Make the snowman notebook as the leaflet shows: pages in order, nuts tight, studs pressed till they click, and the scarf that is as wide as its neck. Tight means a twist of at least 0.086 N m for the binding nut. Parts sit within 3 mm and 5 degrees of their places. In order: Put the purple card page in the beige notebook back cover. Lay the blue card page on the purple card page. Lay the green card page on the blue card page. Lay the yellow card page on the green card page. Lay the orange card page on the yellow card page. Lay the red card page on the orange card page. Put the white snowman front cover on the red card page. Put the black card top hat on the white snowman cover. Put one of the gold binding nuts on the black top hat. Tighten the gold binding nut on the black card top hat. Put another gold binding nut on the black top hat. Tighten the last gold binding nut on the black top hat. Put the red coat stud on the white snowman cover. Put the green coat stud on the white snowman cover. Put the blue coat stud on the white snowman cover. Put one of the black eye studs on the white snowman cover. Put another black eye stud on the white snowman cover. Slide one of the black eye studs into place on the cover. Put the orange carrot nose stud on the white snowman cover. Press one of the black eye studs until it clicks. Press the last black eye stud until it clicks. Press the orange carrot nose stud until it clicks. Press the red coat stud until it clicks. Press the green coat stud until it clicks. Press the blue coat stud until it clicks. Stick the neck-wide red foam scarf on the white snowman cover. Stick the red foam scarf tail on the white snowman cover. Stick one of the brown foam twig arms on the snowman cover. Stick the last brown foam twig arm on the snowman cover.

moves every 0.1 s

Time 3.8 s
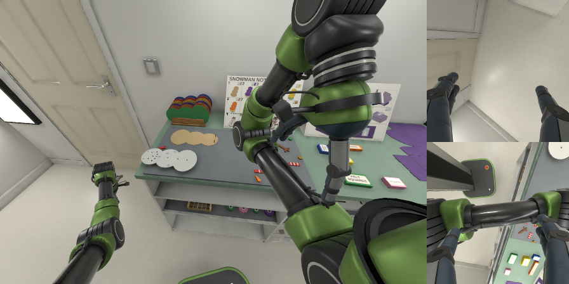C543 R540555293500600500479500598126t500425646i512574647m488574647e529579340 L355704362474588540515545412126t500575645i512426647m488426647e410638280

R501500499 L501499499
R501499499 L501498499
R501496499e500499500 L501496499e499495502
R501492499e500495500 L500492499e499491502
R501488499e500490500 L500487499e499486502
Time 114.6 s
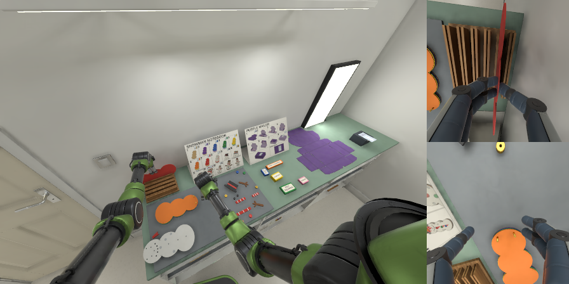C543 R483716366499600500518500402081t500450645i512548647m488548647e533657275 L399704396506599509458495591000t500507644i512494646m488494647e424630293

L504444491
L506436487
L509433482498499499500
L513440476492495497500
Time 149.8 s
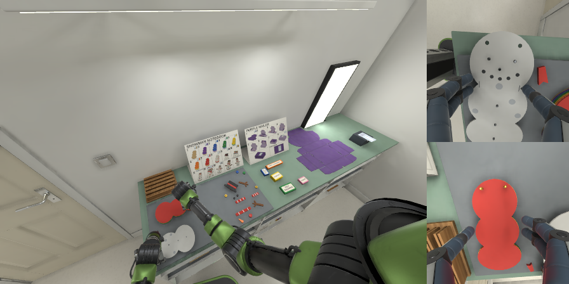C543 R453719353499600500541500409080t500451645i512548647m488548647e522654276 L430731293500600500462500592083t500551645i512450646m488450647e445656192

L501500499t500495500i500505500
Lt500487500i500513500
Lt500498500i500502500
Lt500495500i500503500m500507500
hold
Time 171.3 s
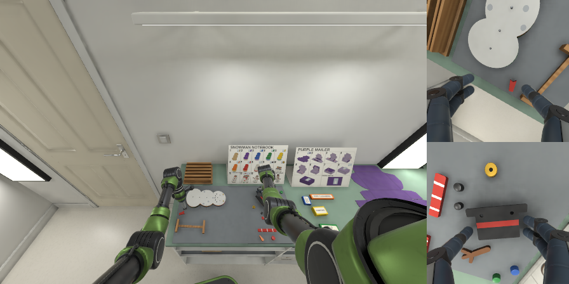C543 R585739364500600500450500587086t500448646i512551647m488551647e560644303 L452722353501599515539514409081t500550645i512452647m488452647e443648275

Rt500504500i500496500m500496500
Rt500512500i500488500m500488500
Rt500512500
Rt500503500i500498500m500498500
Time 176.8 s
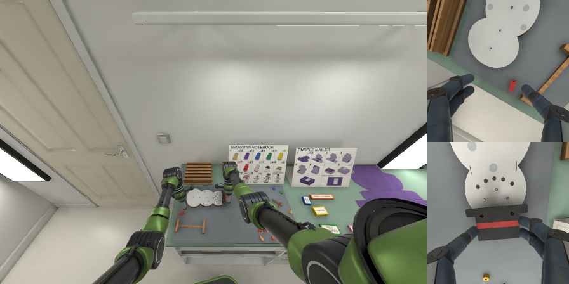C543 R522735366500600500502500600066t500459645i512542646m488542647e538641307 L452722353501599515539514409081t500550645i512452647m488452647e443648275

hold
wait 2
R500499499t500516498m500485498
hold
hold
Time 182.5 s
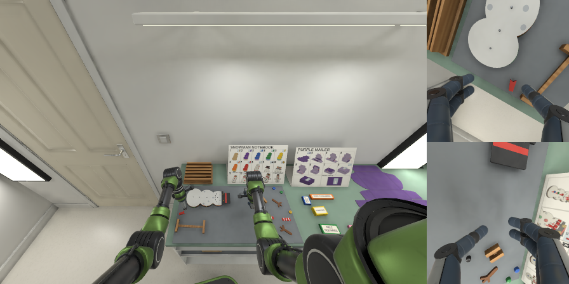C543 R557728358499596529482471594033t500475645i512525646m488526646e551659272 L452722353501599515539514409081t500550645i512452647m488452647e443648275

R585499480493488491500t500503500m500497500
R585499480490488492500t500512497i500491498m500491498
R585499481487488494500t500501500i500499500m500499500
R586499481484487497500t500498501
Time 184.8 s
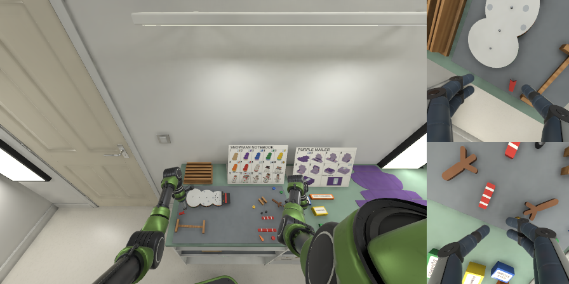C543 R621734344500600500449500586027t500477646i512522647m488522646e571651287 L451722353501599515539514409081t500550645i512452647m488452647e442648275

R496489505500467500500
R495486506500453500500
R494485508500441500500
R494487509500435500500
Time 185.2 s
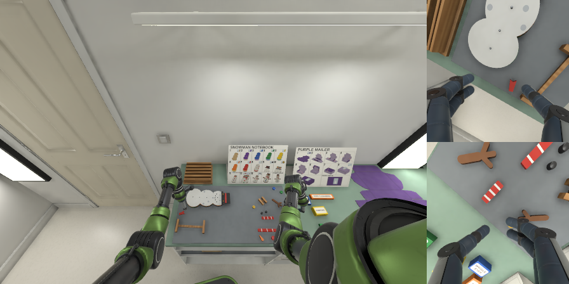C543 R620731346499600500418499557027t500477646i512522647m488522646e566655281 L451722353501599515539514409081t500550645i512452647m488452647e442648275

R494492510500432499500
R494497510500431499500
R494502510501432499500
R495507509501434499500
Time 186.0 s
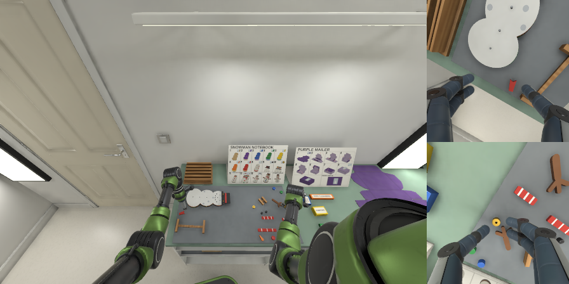C543 R617733353500600499425499434027t500477646i512522647m488522646e560660268 L452722353501599515539514409081t500550645i512452647m488452647e442648275

R499504502501482500500
hold
hold
hold
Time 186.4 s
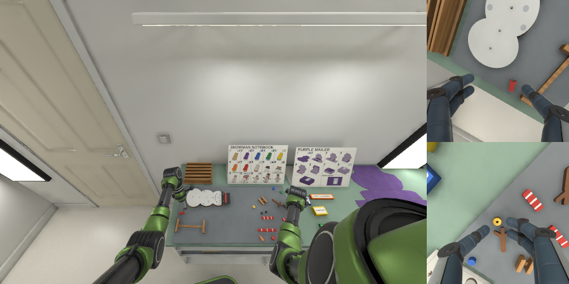C543 R616734354500600500436500423027t500477646i512522647m488522646e561660268 L452722353501599515539514409081t500550645i512452647m488452647e442648275

hold
hold
R500504499
R501509500
R502516501501501500500
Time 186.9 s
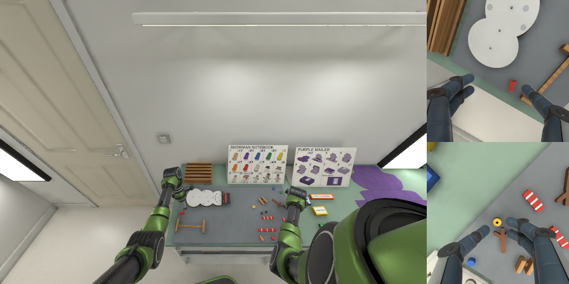C543 R617735354500600500436500423027t500477646i512522647m488522646e561660268 L452722353501599515539514409081t500550645i512452647m488452647e443648275

R502519501
R501517501
R500513500
R500507499
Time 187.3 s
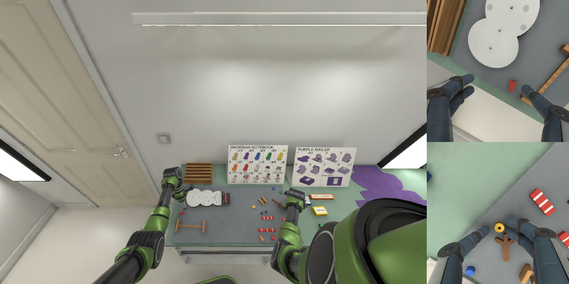C543 R617741354500600500436500423027t500477646i512522647m488522646e562659270 L451722353501599515539514409081t500550645i512452647m488452647e442648275

hold
Rt500504500i500495500m500496500
Rt500505500
Ri500495500m500495500
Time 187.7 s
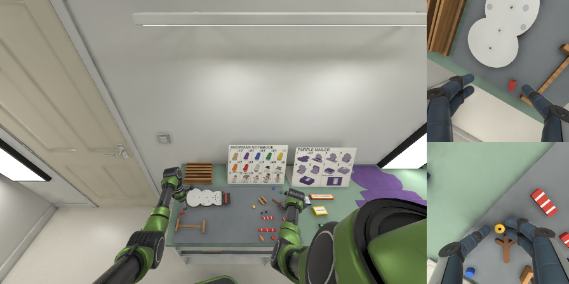C543 R618741355500600501436501423023t500480645i512520647m488520646e563659271 L452722353501599516539514409081t500550645i512452647m488452647e443648276

Rt500505500i500495500m500495500
Rt500505500i500495500m500495500
Rt500505500i500495500m500495500
Rt500505500i500495500m500495500
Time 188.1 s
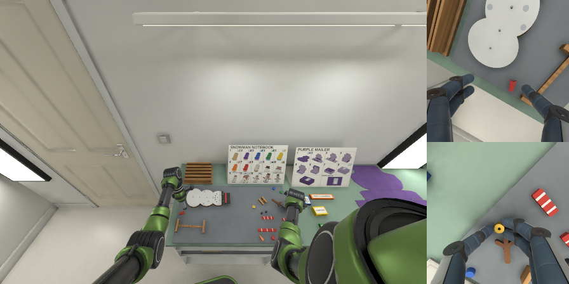C543 R618741355500600501436501423013t500485646i512515647m488514647e563659270 L452722353501599515539514409081t500550645i512452647m488452647e443648275

Rt500503500i500495500m500495500
Rt500502499i500499499m500499499
Rt500505497i500497498m500497498
Rt500509496i500495497m500495497
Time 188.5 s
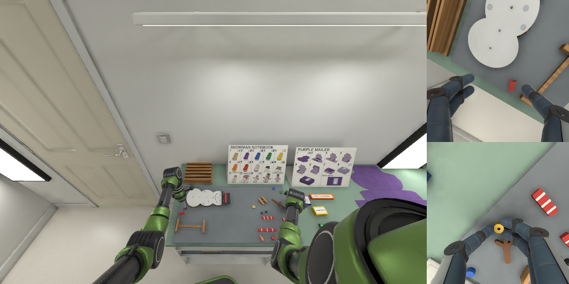C543 R618741355500600501436501423011t500485645i512513646m488513646e563659270 L452722353501599515539514409081t500550645i512452647m488452647e443648275

Ri500494498m500494498
hold
hold
R499498498 L501500501499495499500t500491500i500508500m500508500
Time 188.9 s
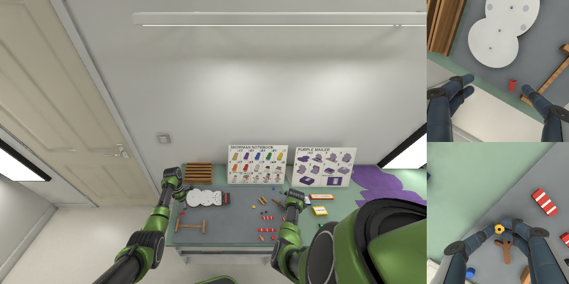C543 R618742355500600501436501423009t500487645i512513646m488513646e563659270 L452722353501599515539514409081t500550645i512452647m488452647e443648275

R498494498 L503502504497488499500t500488500i500512500m500511500
R493484499500499500500 L506505510494474497500t500488500i500512500m500511500
R486474502500497500500 L510507515492462496500t500488500i500512500m500512500
R471467504500494500500 L512509519490452493500t500488500i500512500m500512500
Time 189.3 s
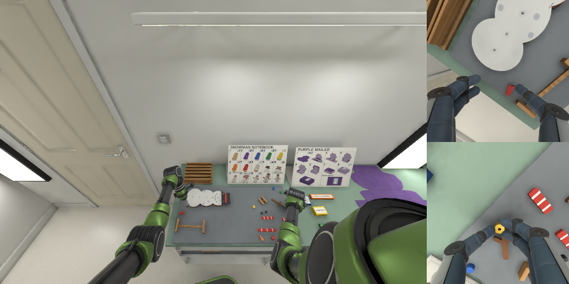C543 R616738355500600501436501423009t500487645i512513646m488513646e561659269 L453723356500599511558509419056t500536645i512464647m488463647e442645280

R455466507500491500500 L513510520489446491500t500488500i500512500m500512500
R440472510500488500500 L513511521490442488500t500499500i500501500m500502500
R430481511500486500500 L514511521491441487500t500495499i500504499m500504499
R424490512500485500500 L514510520494442486500t500496500i500504500m500504500
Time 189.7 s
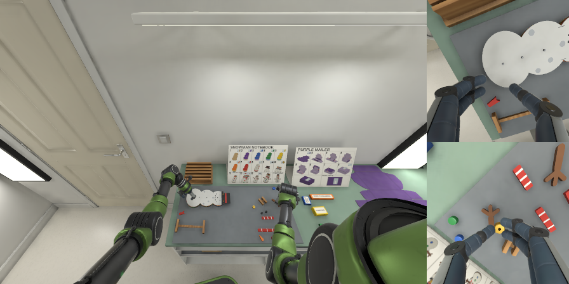C543 R600729357500600501445501416009t500487645i512513646m488513646e556661263 L458727362507600501593494465039t500528645i512472647m488472647e440638288

R421495513500484500500 L513510518496446486500t500497499i500503499m500503499
R419498513500483501500 L510508514498456488500t500495499i500504499m500505499
R419499513500483501500 L507506510499468491500t500499500i500501500m500501500
R419499513500483501500 L504503506500481495500t500497500i500502500m500503500
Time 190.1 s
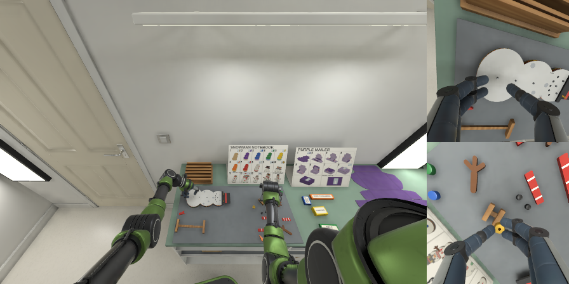C543 R576728362501600500461501408009t500487645i512513646m488513646e552661261 L462730368519598503597481515029t500523645i512477646m488477646e439640286

R419500513500484501500i500494498m500493497 Lt500500501i500501501
R419500514500484501500 L500501500501496499500t500499500i500501500
R419500514500484501500 Lt500501500
R419499514500483500500 Lt500501500
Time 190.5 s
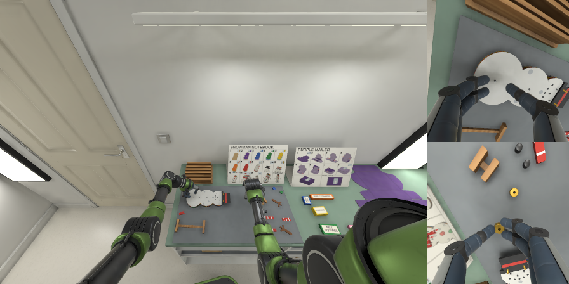C543 R551729367501600500477500403009t500487645i512513646m488513646e549661263 L463731369520598505595479523027t500522645i512478646m488478646e439641284

R419498514500483501500
R421498513500484501500
R426497512500485501500
R440496509500488501500
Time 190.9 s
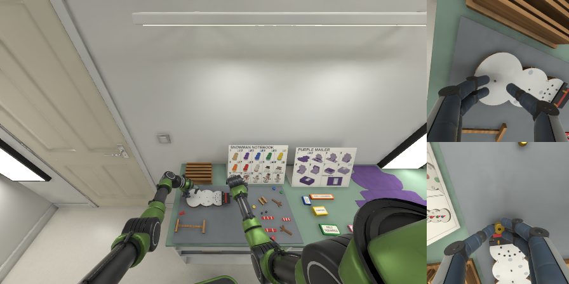C543 R526728371501600500495500400009t500487645i512513646m488513646e545660269 L463731369520598505595479523028t500523645i512478646m488478646e439641284

R456496507500491501500
R475497504
R488498501
hold
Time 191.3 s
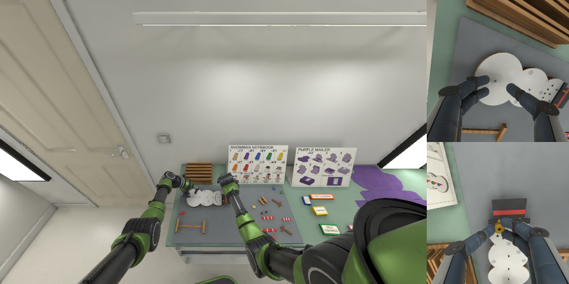C543 R516728373500600500502500400009t500487645i512513646m488513646e542659273 L463731369520598505595479523028t500523645i512478646m488478646e439641284

hold
hold
R500502499501499500500 L500500499
R500506499 L501502499
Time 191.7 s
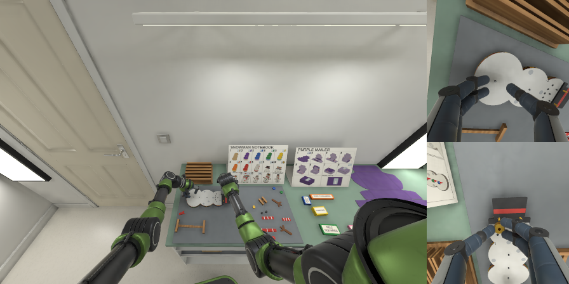C543 R515728373500600500503500400009t500487645i512513646m488513646e542659273 L463731369520598505595479523028t500523645i512478646m488478646e439641284

R500511499 L501506500
R501514499 L502510501
R501514500 L501512501
R501512500 L501511500
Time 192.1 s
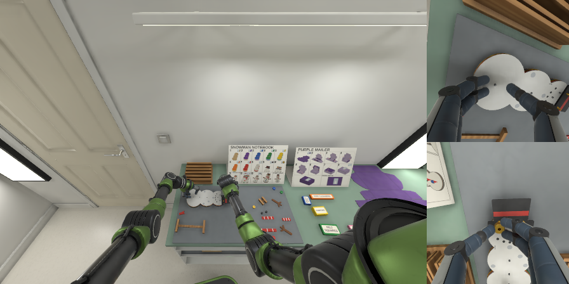C543 R515732373500600501503501400009t500487645i512513646m488513646e542658274 L463734370521598505595479523028t500523645i512478646m488478646e439637289

R500509499 L500508498
R500507498 Le499473525
R500505498 L500501496
R500505498 Li500500501m500499501
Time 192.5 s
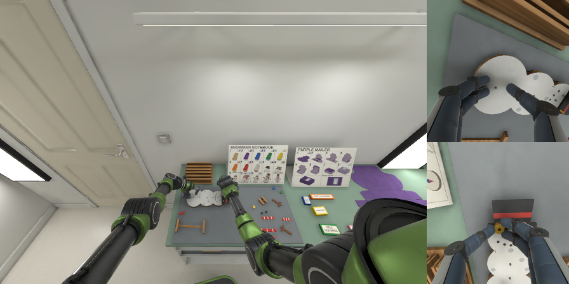C543 R515734374500600501503501400009t500487645i512512646m488512646e541658275 L463736370520598505595479523027t500523645i512478646m488479646e438630296

hold
hold
Li500499501m500498501
hold
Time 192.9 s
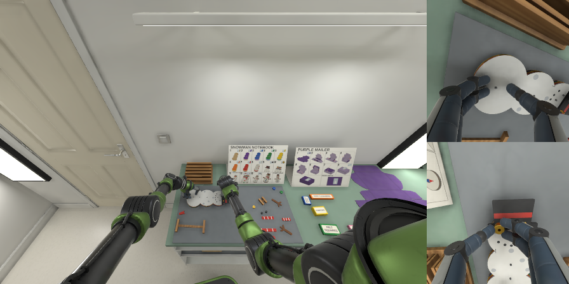C543 R515734374500600501503501400008t500487645i512512646m488512646e541658275 L463736370520598505595479523027t500523645i512479646m488479646e438628298

hold
R500499498 Lm500497501
R500495498 Li500498501
R500488498
R500481499
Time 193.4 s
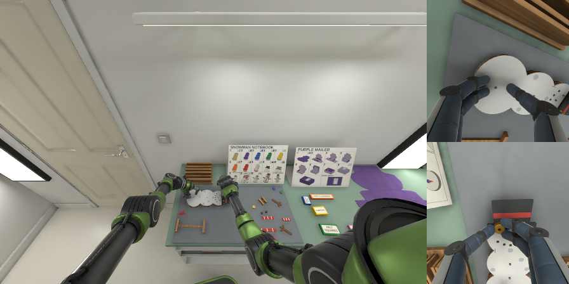C543 R515733373500600501503501400009t500487645i512512646m488513646e541658275 L463736370520598505595479523027t500523645i512479646m488479646e438628298

R500479499 Lm500496501
R500482498
hold
Li500497501
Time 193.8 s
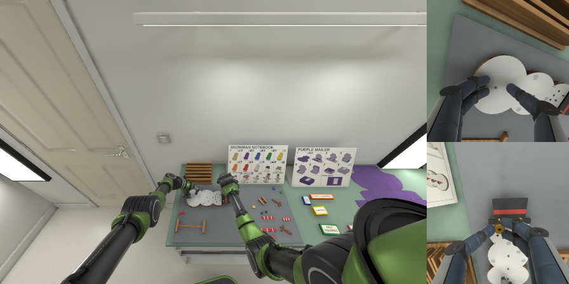C543 R515728373500600501503501400009t500487645i512512646m488513646e542659273 L463736370520598505595479523027t500523645i512479646m488479646e438628298

R500497500 Lm500496501
hold
Lm500496501
hold
Lm500496501
R499502499
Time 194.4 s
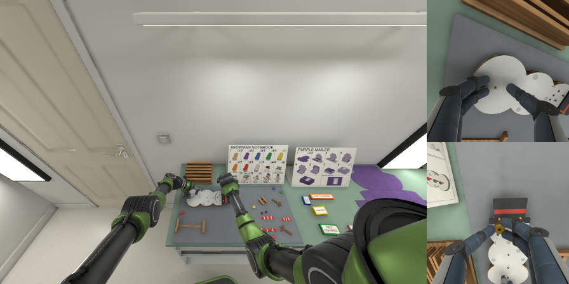C543 R515727373500600501503501400009t500487645i512512646m488513646e542659273 L463736370520598505595479523028t500523645i512478646m488478646e438628298

R499506499
R499511499
R499515500 Lm500495501
R499515499 Li500497501
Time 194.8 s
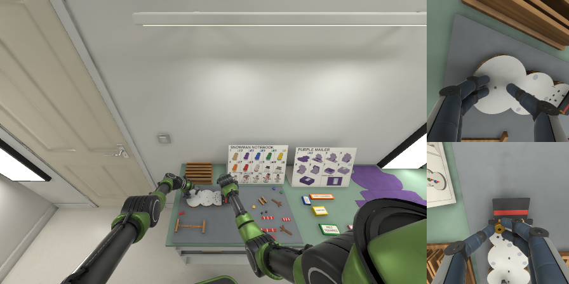C543 R515731373500600501503501400009t500487645i512512646m488513646e542659274 L463736370520598505595479523028t500523645i512478646m488478646e438628298

R499512499
R499510499t500506499
R499508499
R500506499
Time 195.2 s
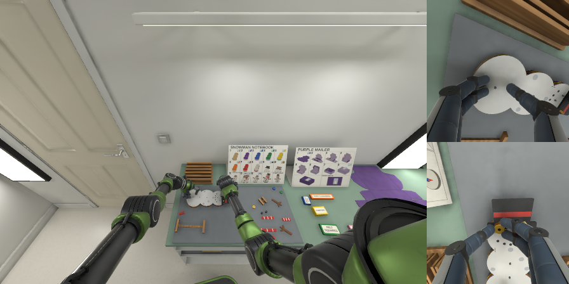C543 R515734374500600501503501400009t500487646i512512646m488513646e541658275 L463736370520598505595479523028t500523645i512478647m488478646e438628298

R500504499
hold
hold
hold
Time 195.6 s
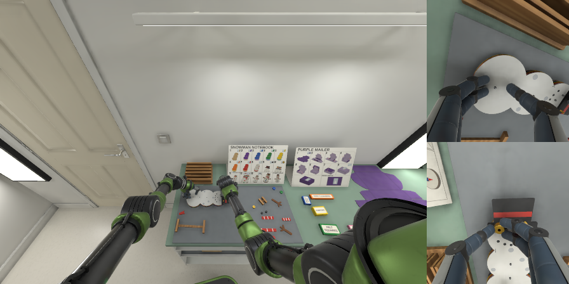C543 R515734374500600501503501400009t500487646i512512646m488513646e541658275 L463736370520598505595479523028t500523645i512478647m488478646e438628298

R501499499 Lm500496502
R501495499
R500488499
R500481499t500507497
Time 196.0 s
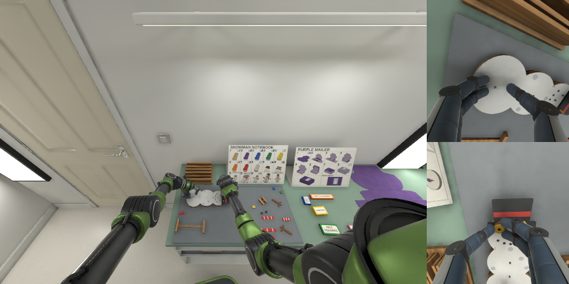C543 R515732374500600501503501400009t500486646i512512646m488513646e541658275 L463736370520598505595479523028t500523645i512478647m488478647e438628298

R500479499
R500482498 Lm500497501
hold
Li500498501
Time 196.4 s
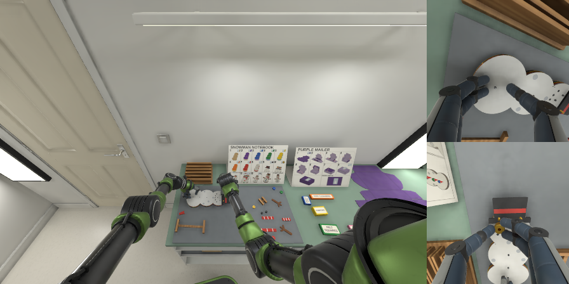C543 R515727373500600501503501400009t500487645i512512646m488513646e542659273 L463736370520598505595479523028t500523645i512478647m488478647e438628298

hold
hold
R500501500
R501505500
R501511500
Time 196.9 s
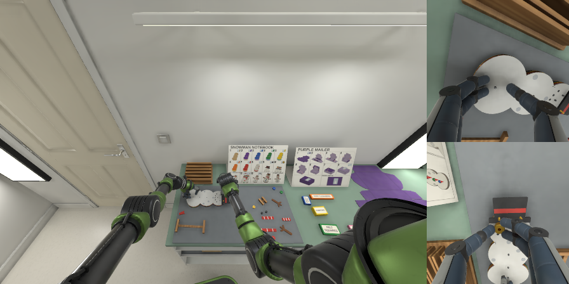C543 R515728373500600501503501400009t500487645i512512646m488513646e542659274 L463736370520598505595479523028t500523645i512478647m488478647e438628298

R502515500
R501515499
R501512499500500499500
R500510499
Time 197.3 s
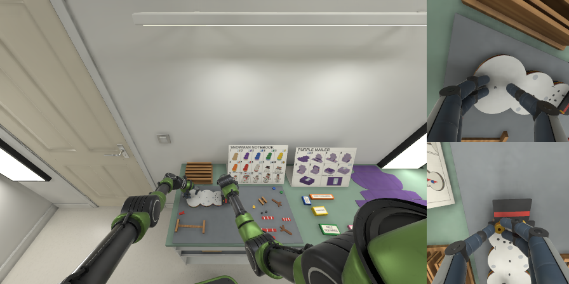C543 R515732374500600501503501400009t500487645i512512646m488513646e541658275 L463736370520598505595479523028t500523645i512478647m488478647e438628298

R500508499
R500506499
R500504499
hold
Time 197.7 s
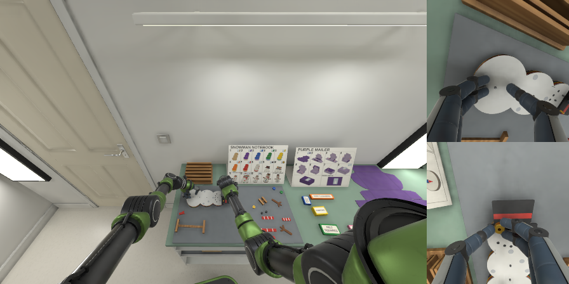C543 R515734374501600501503501400009t500487645i512512646m488513646e541658275 L463736370520598505595479523028t500523645i512478647m488478647e438628298

hold
hold
hold
R500499499500519500500
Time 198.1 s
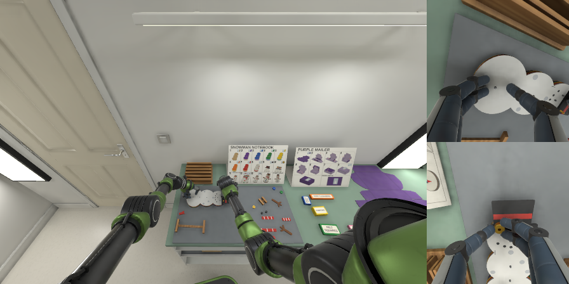C543 R515735373501600501503501400009t500487645i512512646m488513646e541658275 L463736370520598505595479523028t500523645i512478647m488478647e438628298

R501499499500537500500
R501498500500555500500
R501498500501567500500
R500498500501575500500 Lm500497501
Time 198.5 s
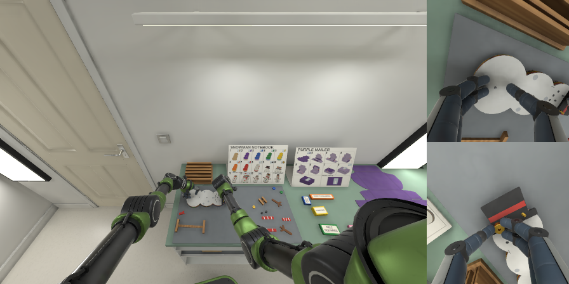C543 R516735373500600499449499414009t500487645i512512646m488513646e538657279 L463736370520598505595479523028t500523645i512478647m488478647e438628298

R500498500502581499500
R500497500501583498500
R500497500501584498500
R500497500500583499500
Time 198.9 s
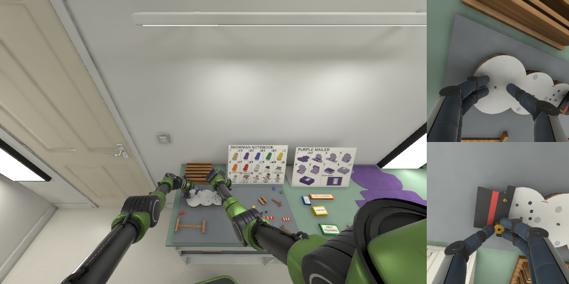C543 R515735373499600501401499484009t500486645i512512646m488512646e531649293 L463736370520598505595479523028t500523645i512478647m488478647e438628298

R500498498501583500500
R500497497502583501500
R500497496502584502500 Li500498500
R500497496502584504500
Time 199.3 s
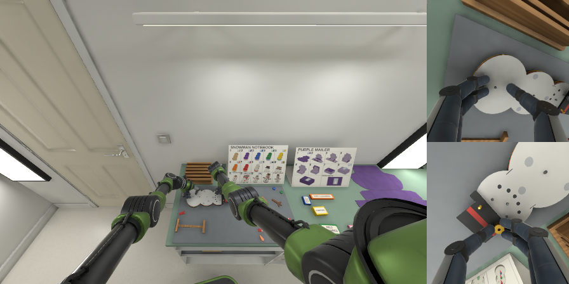C543 R515735373499600505425496566009t500486645i512512646m488512646e527637309 L463736370520598505595479523028t500523645i512478646m488478646e438628298

R500497496500584504500 Lm500497501
R500497497499584505500
R499497498497584504500 Li500498501
R500497498496584504500 Lm500497502
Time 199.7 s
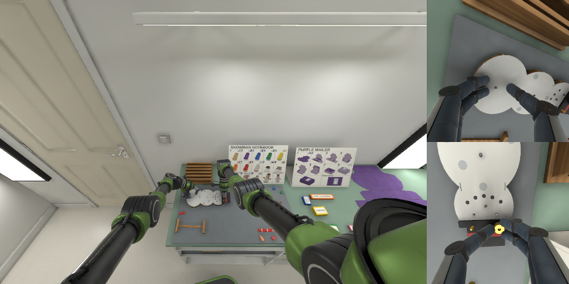C543 R515735373501600506505494600009t500487645i512512646m488512646e532632316 L463736370520598505595479523027t500523645i512478646m488479646e438628297

R499497498495584503500
R499498498496584503500
R499498499497584502500
R499498499499584502500 Lm500495501
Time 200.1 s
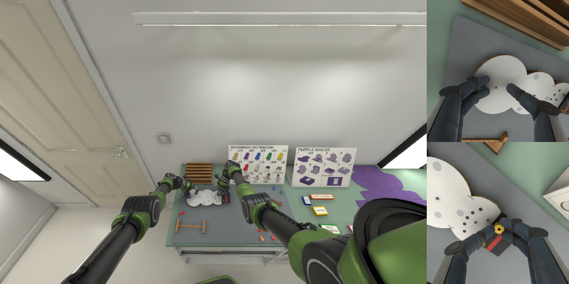C543 R515735373503600501581497559009t500486645i512512646m488512646e540642306 L463736370520598505595479523027t500523645i512478646m488479647e438628297

R500498499501584502500t500508497m500495498
R500498499502584502500
R500498499502584502500 Lm500494502
R500497499502582502500 Li500497502
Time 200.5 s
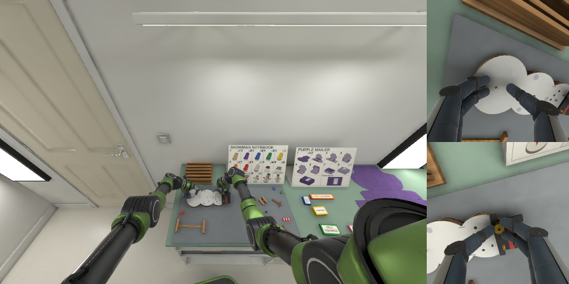C543 R515735373503600499597497474009t500486645i512512646m488512646e544653289 L463736370520598505595479523027t500523645i512479646m488479646e438628297

R499497500503576502500
R499498501503570501500t500507497i500496498 Li500496502m500494502
R498497502504553501500t500503499i500498499m500498499
R498497502503533501500t500499500i500501500m500501500 Li500496501m500494501
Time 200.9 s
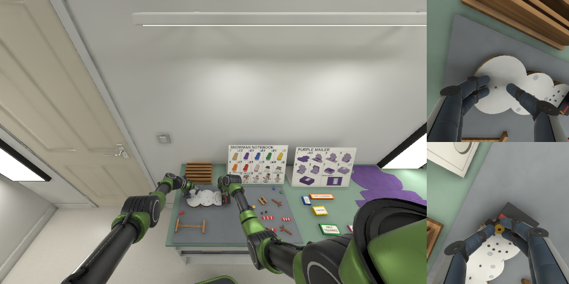C543 R515735373501600499557498418009t500487645i512513646m488514646e543658278 L463736370520598505595479523027t500523645i512479647m488479647e438628298

Rt500498500i500502500m500501500
Rt500496500i500502500m500502500 Lm500494501
Ri500502500m500502500
Lm500494502
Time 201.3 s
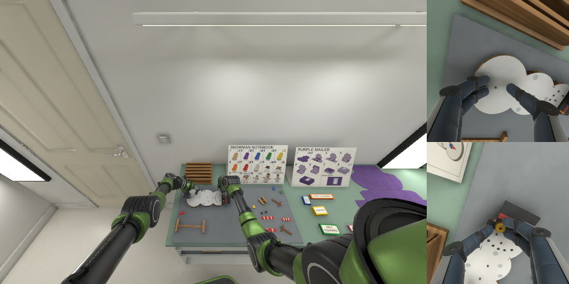C543 R515735374500600500550500413016t500483645i512516647m488517646e543658276 L463736370520598505595479523028t500523645i512478647m488478647e438628297

R499499499501500500500i500500499
hold
R500499499500486500500 Li500496501
R499499498499468500500i500499499
